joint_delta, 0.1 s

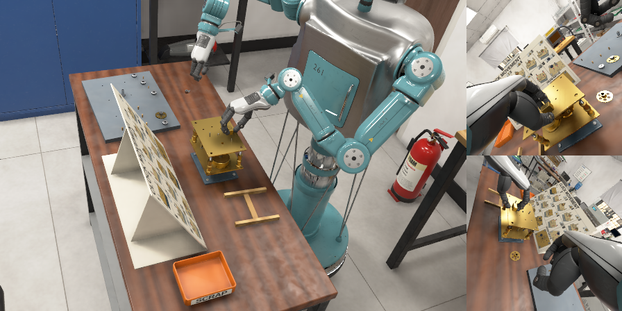R joints 67 84 -60 134 72 -60 29, 407 -287 1033, 0 0 -100, 91 42 0, 7, tips 17 31 106, 18 63 108, 6 44 74. L joints 45 0 -58 112 -1 -94 46, 458 -77 993, 22 -11 -97, -92 29 -25, 17, tips 15 -33 123, 22 -64 125, 4 -66 124. Torso joints 329. Base. Camera 1267 646 1892, -55 -48 -68, -73 67 12

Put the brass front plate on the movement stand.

R500501500501500501500501t500499500i500500500m500500499 L494504496500493510503485t503481493i499513495m500506498 B500500500
